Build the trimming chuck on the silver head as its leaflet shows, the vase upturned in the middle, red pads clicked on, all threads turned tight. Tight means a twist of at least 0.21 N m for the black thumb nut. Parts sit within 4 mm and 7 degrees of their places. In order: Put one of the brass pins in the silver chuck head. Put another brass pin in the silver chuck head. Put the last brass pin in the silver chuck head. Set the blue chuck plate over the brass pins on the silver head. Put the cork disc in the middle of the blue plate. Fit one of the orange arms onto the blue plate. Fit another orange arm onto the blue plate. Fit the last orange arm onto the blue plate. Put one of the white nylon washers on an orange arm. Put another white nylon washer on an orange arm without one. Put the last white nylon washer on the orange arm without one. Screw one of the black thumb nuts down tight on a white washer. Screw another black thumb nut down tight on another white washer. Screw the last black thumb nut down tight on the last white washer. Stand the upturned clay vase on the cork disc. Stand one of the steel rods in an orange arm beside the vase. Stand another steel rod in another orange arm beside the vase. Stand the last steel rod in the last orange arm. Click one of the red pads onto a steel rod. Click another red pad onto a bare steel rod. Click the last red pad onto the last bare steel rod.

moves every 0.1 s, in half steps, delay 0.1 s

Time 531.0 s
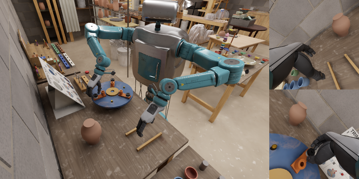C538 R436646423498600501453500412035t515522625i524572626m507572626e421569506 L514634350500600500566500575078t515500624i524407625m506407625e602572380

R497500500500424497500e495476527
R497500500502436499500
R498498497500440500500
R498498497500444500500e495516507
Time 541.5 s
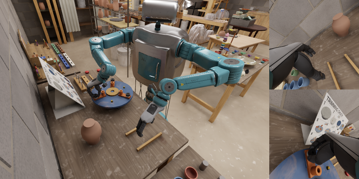C538 R435648422500600499407500536022t514525624i524561626m507564625e438585479 L514635350500600500566500575078t515500624i524407625m506407625e602572380

R506500501502612499500t504511498i498491497m499492497e569494438
R507498499500600500500
R506498498500580500500
R506498498502554499500
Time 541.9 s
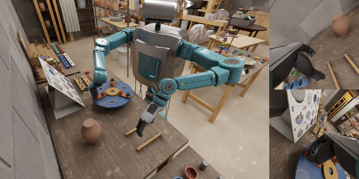C538 R435648422499600499456500590022t516525624i524561626m506563625e450587469 L514635350500600500566500575078t515500624i524407625m506407625e602572380

hold
hold
R504498499499500498500t500512498m500494498
hold
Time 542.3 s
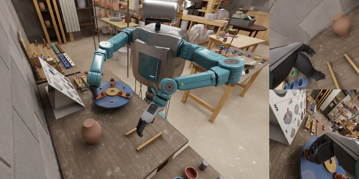C538 R436648422499600500472500596022t516525624i524561626m506563625e452588467 L514635350500600500566500575078t515500624i524407625m506407625e602572380

hold
hold
R504500499502498499500t500506499i499495499m500497499
R504498499502492499500t500499500i500499500m500499500
R506494501502480499500i500501500m500501500
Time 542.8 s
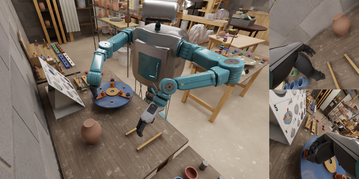C538 R436648422499600500471500596023t516525625i524562627m506563626e452587467 L514635350500600500566500575078t515500624i524407625m506407625e602572380

R503490500500464497500t500498500i500501500m500502500
R500492500502440499500t500498499i499501499m500502499e463474524
R500496500500418500500t500497500i499502500m500503500e454470531
R501500502500402500500t500496500i499509499m500507500
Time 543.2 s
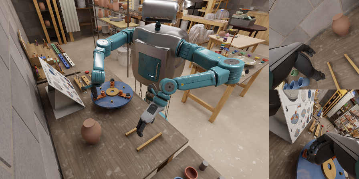C538 R436647422499600500441499581028t516522624i524565626m506566626e444583472 L514635350500600500566500575078t515500624i524407625m506407625e602572380

R501500502502396499500t500498500i500510498m500506500e447464549
R501500502502392499500t499501500i500506499
R500500500502390499500i500501500
R501500502502390499500i500498500e446472570
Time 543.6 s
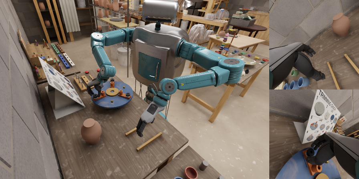C538 R436647422499600500401499517037t515521624i524574625m506572626e433576484 L514635350500600500566500575078t515500624i524407625m506407625e602572380

R500500500502392499500t500501500i500498500
R502500499499392498500e453478580
R500500500499392498500
R501500502502390499500e465488581
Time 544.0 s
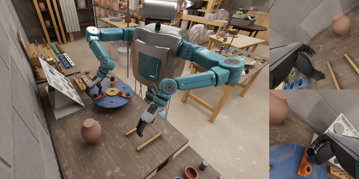C538 R436647422499600500419500441035t515522624i524572625m506572626e423572500 L514635350500600500566500575078t515500624i524407625m506407625e602572380

R498500501502394499500
R497498500499410498500e486486547
R497500500499428498500e498474520
R499500498500438497500
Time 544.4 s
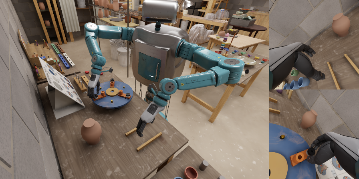C538 R436647423499600501478500403035t515522624i524572625m506572626e420568510 L514634350500600500566500575078t515500624i524407625m506407625e602572380

R499498498500442497500
R498498497500444500500
R498500497498444501500e490550510
R500500500500444500500e488576514
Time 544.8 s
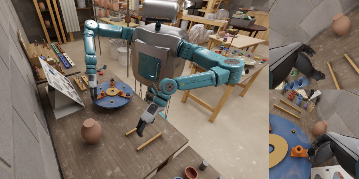C538 R436647422499600501519501402035t515522624i524572625m506572626e420571511 L514635350500600500566500575078t515500624i524407625m506407625e602572380

R498502501500438500500e494588502
R500500500500422500500e507590479
R500500500500412500500
R500500500500418500500
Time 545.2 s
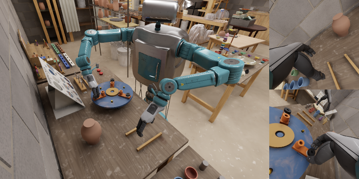C538 R436647422500600500564501423035t515522624i524572625m506572626e420587507 L514635350500600500566500575078t515500624i524407625m506407625e602572380

R502500499500436500500
R502500499500464500500
hold
R498500501
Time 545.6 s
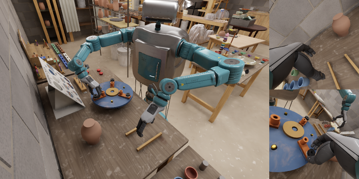C538 R436647422500600500588500453035t515522624i524572625m506572626e424590500 L514635350500600500566500575078t515500624i524407625m506407625e602572380

hold
hold
Rm500499500
R500506497500502500500t500505500i500495500m500494500
R499510496500506500500
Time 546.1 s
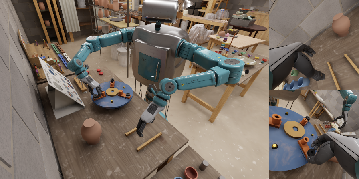C538 R436647422500600500588500453034t515522624i524572625m506571626e424590500 L514635350500600500566500575078t515500624i524407625m506407625e602572380

R500508497500516500500t500505500i500495500m500494500
R502502499500530500500t500499500i500495500m500494500
R500502500500558500500t500499500i500495500m500499500
R500502500501580502500i500495500e476470560
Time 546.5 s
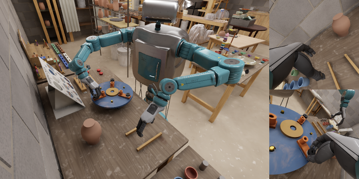C538 R436648422500600500579500438025t515524625i524565626m506565626e421590505 L514635350500600500566500575078t515500624i524407625m506407625e602572380

R498500501498582501500t501504500i500499500m500497499e478454550
R498500501497574500500t501509498i499497499m500494498
R498500501499570498500t501514497i499495498m500491497
R500500503500568500500t501514497i499494498e497476512
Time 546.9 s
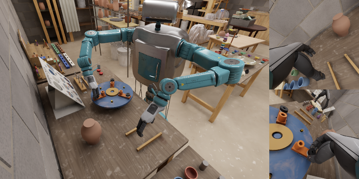C538 R436648422499600500533501406023t515526624i524564626m506565626e418581513 L514635350500600500566500575078t515500624i524407625m506407625e602572380

R501500502500570500500
R500500500500570500500t501512497m499491497
R500500500500580500500t502512497
R500500500500594500500
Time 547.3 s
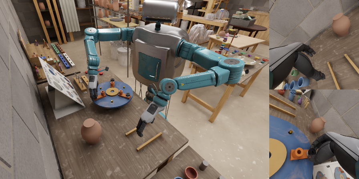C538 R436648422500600501484501401022t514527624i524563625m506565626e419580512 L514635350500600500566500575078t515500624i524407625m506407625e602572380

R500500500498604501500
R500500500498610501500
R500498500500612500500e536514416
R503498500501612502500
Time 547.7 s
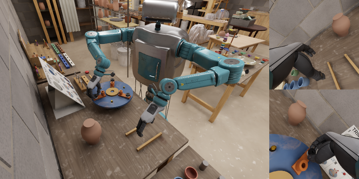C538 R436648422500600499420500440022t515527624i524563625m506565626e423585499 L514635350500600500566500575078t515500624i524407625m506407625e602572380

R503498500501612502500
R503500500501612502500e559514416
R504500502502612499500e561490422
R504498502502612499500e563482428
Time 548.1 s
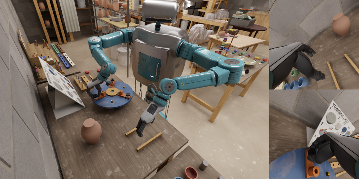C538 R436648422500600499401500516022t515527624i524563625m506565626e434587482 L514634350500600500566500575078t515500624i524407625m506407625e602572380

R503498500502612499500e566488432
R504498499503612500500e571498439
R504498499500600500500
R504498499500580500500
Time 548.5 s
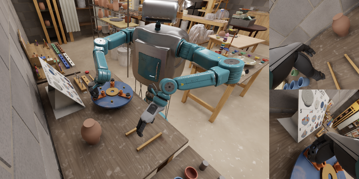C538 R436648422499600500443500582022t515527624i524563625m506565626e448586470 L514635350500600500566500575078t515500624i524407625m506407625e602572380

R506498501502554499500
hold
R504498499499506498500
hold
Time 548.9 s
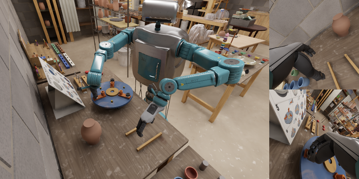C538 R436648422499600500472499596022t515527624i524564625m506565626e453588467 L514635350500600500566500575078t515500624i524407625m506407625e602572380

hold
R504498499502498499500t500506499i499497499m500495498
R504498499502492499500t499500500i500499500m500499500
R503492500502480499500t500499500i500501500m500501500e486484508
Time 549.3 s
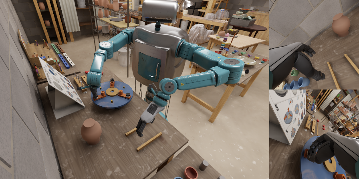C538 R436648422499600500471500596023t515526625i524564626m506565626e453588467 L514635350500600500566500575078t515500624i524407625m506407625e602572380

R503488500500464500500t500498500i500501500m500502500e471476518
R501490502500440500500t500498500i500502500m500502500e457472529
R500496500500418497500t500498500i500502500m500503500e450472534
R500500500502402499500t500497499i500506499m500505499
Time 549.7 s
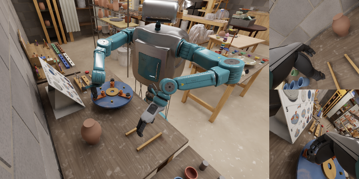C538 R436646422499600500441499581028t515524625i524567626m506568626e445583472 L514635350500600500566500575078t515500624i524407625m506407625e602572380

R500500500500394500500t500498500i499505500
R501500502502392499500e445464556
R501500502502392499500
R501500502502392499500
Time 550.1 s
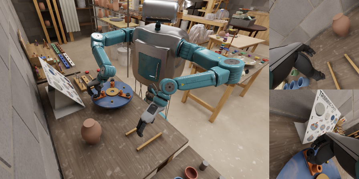C538 R436646422499600500401499517035t515522624i524572626m506572625e433576483 L514635350500600500566500575078t515500624i524407625m506407625e602572380

R501500502500390497500e450472575
R500500500499390498500
R500500500499390498500
R500500500502392499500e467488577
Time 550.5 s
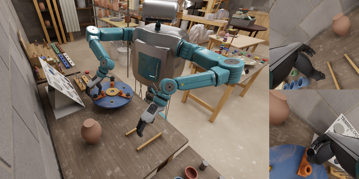C538 R436647422499600500420500440035t515522625i523572626m506572625e423572500 L514635350500600500566500575078t515500624i524407625m506407625e602572380

R498500501502394499500
R500500500499410498500
R499500498499428498500e496478521
R497500500500438497500
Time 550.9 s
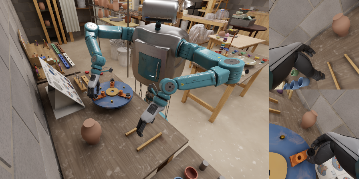C538 R437647422499600501478500402035t515522625i523572626m506572625e420569510 L514635350500600500566500575078t515500624i524407625m506407625e602572380

R497498500500442497500
R498498497500444500500
R498500497498444501500e490554510
R500500500500442500500e489580511
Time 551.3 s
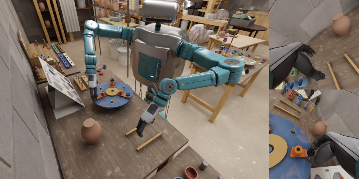C538 R436646422499600501520501402035t515522625i523572626m506572625e419572511 L514634350500600500566500575078t515500624i524407625m506407625e602572380

R498502501500434500500e497588500
R500502500500418500500e510586477
R500500500500412500500
R501500502500420500500
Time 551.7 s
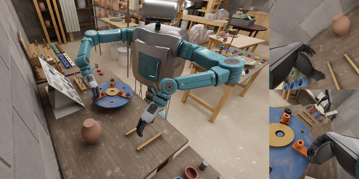C538 R436647422500600501566501425035t515522625i523572626m506572625e421588506 L514635350500600500566500575078t515500624i524407625m506407625e602572380

R502498499500440500500
R502500499500468500500
hold
hold
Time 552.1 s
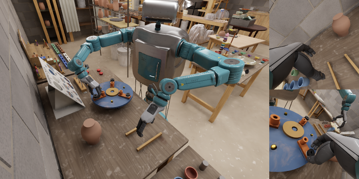C538 R436646422500600500588500453035t515522625i523572626m506572625e424590499 L514635350500600500566500575078t515500624i524407625m506407625e602572380

R502506499t500503500i500497500m500499500
R502512496501506502500t500507500i500493500m500495500
R502510496501516502500
R502504499498530501500t500501500i500493500m500495500
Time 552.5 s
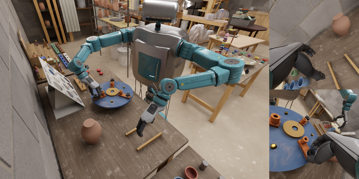C538 R436648422499600501587501450029t515524625i524567626m506569625e424590500 L514635350500600500566500575078t515500624i524407625m506407625e602572380

R501502502498556501500i500493500m500495500
R500502500500580500500i500498500m500495500e475472558
R500500500500582500500i500499499m500495500
R498498501497576500500t501505499i500495499m500499499e486454531
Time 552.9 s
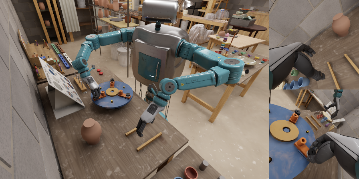C538 R436648422499600501557502418025t514524625i524563626m506564626e419586510 L514635350500600500566500575078t515500624i524407625m506407625e602572380

R498498501497570500500t501510498i499492498m500497498
R501500502499568498500t502515496i499491497m500495497e500454503
R501500502499566498500t502515496i498491497m500494497
R501498502500566500500
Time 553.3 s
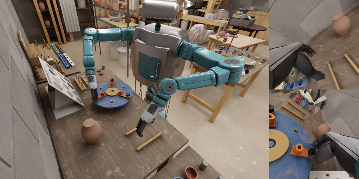C538 R436648422499600501510501401022t513526624i525562626m506564625e419577512 L514634350500600500566500575078t515500624i524407625m506407625e602572380

R502500499500574500500t504513497
R502498499500590500500
R502498499498602501500e516514449
R502498499498608501500
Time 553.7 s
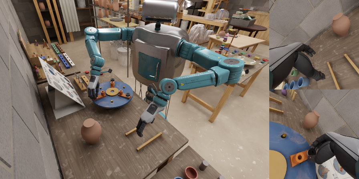C538 R436648422500600501454500411022t513526624i524562626m506564625e420579507 L514635350500600500566500575078t515500624i524407625m506407625e602572380

R502498499498612501500e536512416
R502498499500614500500
R503498498501612502500
R503498498501612502500e557522417
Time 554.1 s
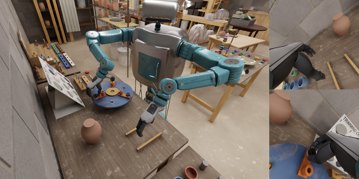C538 R436648422500600499404500471022t513526624i524562626m506564625e428583490 L514635350500600500566500575078t515500624i524407625m506407625e602572380

R504498499501612502500e562506421
R504498499500612500500
R506498501502612499500e566506435
R506498501502612499500e570502440
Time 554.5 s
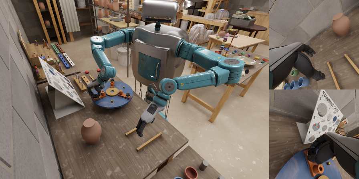C538 R436649422499600499413499549022t514526624i524562626m506564625e441585476 L514635350500600500566500575078t515500624i524407625m506407625e602572380

R507496499500604500500
R507498499502586499500
R506498501500562497500
R507496499500532497500
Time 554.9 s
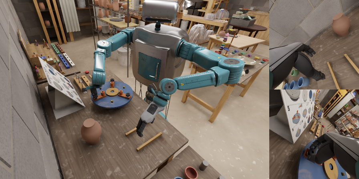C538 R436648422498600500464499593022t514527624i524563626m506565625e452588467 L514635350500600500566500575078t515500624i524407625m506407625e602572380

hold
Rt504513497i498489497m500493498
hold
Rt502508498i499493498m500496498
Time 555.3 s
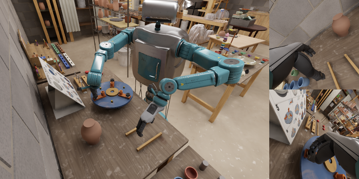C538 R436648422499600500472500596022t515527624i525563626m507565625e454588466 L514635350500600500566500575078t515500624i524407625m506407625e602572380

R504498499502496499500t500501500i500499500m500499500
R504496499502490499500t499499500i500501500m500501500e495488504
R504490502500478497500t499498500i499501500m500501500
R503488500500458497500t499498500i499501499m500502499
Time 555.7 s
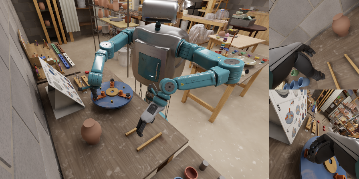C538 R436648422498600500467499594025t515526624i525565627m507566626e452586467 L514635350500600500566500575078t515500624i524407625m506407625e602572380

R501492502500432497500t500497500i499502499m500502499
R501498502502412499500t500496500i500507499m500506500
R501500502502400499500t500498500i500508499e447466542
R502500499502394499500i500505499m500503500
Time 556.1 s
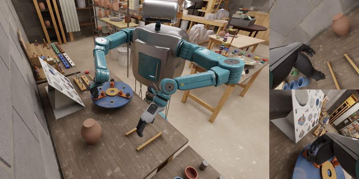C538 R436647422499600500424499565033t514522624i524570626m507571625e441581475 L514635350500600500566500575078t515500624i524407625m506407625e602572380

R501500502502392499500t501500500i500501500
R501500502502390499500i500499500m500499500e447466562
R501500502502390499500
R503500500502390499500i500499500
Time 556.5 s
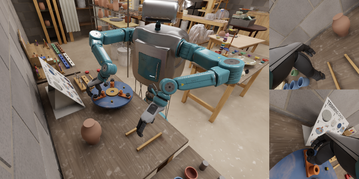C538 R436646422499600500401499490035t515522624i524573625m507572625e430574488 L514635350500600500566500575078t515500624i524407625m506407625e602572380

R501500502502392499500e453482583
R500500500502392499500
R500500500500390497500e468488576
R500500500500398497500
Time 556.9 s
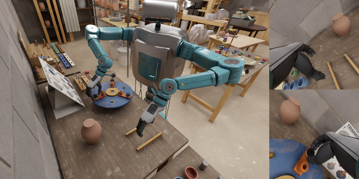C538 R437647422499600501438500422035t515522624i524572625m507571625e422571504 L514635350500600500566500575078t515500624i524407625m506407625e602572380

R500500500500416497500e490482536
R499500498500432497500e500474513
R496500498499440498500
R496498498499442498500
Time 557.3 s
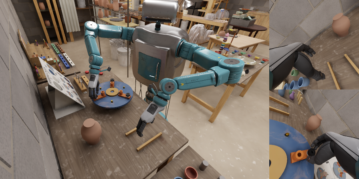C538 R437647422499600501493501400035t515522624i524572625m507571625e421567509 L514635350500600500566500575078t515500624i524407625m506407625e602572380

R496498498500444500500e492534509
R500500497500442500500e489564511
R500502500500442500500e492576509
R500500500500430500500e501586492
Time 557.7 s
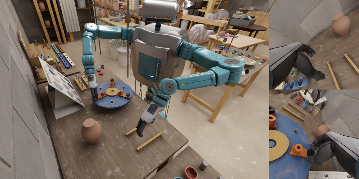C538 R436647422499600501534501406035t515522624i524572625m507571625e419577511 L514635350500600500566500575078t515500624i524407625m506407625e602572380

R498500501500414500500e512584467
R501502502500412500500
R502500499500424500500
R502498499500448500500
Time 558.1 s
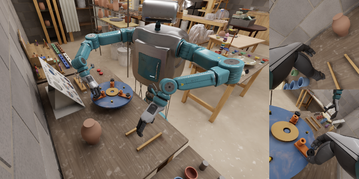C538 R436647422500600500580500439035t515522624i524572625m507571625e423590502 L514635350500600500566500575078t515500624i524407625m506407625e602572380

R500500500500476500500
hold
hold
R502500499501500502500
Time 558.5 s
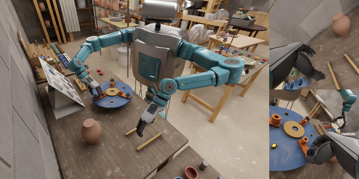C538 R436647422500600500589500454035t515522624i524572625m507571625e424590499 L514635350500600500566500575078t515500624i524407625m506407625e602572380

hold
R500500500
R500504500t500505500i500495500m500495500
R500508500500504500500
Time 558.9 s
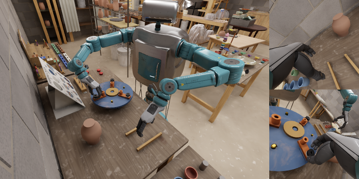C538 R436647422499600500589501454034t515522624i524572625m507571625e424590499 L514635350500600500566500575078t515500624i524407625m506407625e602572380

R502510499500512500500i500495500m500495500
R502506499499522498500t500499500i500495500m500495500
R500502500500542500500i500495500m500495500
R500500500500570500500i500495500m500495500e476480557
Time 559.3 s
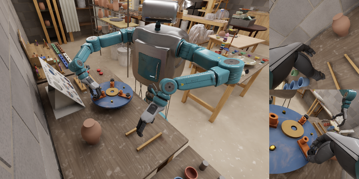C538 R437648422500600500582500443026t515524625i524565625m507565626e422590503 L514635350500600500566500575078t515500624i524407625m506407625e602572380

R497500500498582501500i500495500m500500499e476462557
R498500501498578501500t500506499i499498499m500497498
R498500501500572500500t501516497i498495498m499492497
R498500501499570498500t502525493i498490496m499487495
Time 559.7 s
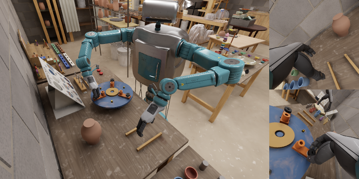C538 R437648422499600501540501408023t515524624i524561625m507564625e419583512 L514635350500600500566500575078t515500624i524407625m506407625e602572380

R498500501499572498500t503526492i498488496m499486494e497484512
R498500501499572498500i498487496m499484494
R500500500500576500500t502525492
R500498500500590500500
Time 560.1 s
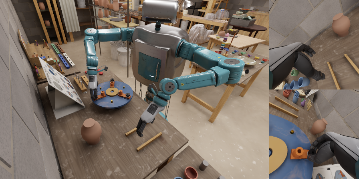C538 R436648422500600501490501400020t515527624i524560625m506564626e418581513 L514635350500600500566500575078t515500624i524407625m506407625e602572380

R500498500498602501500
R502500499498608501500
R502500499500612500500e534514417
R503498500500612500500
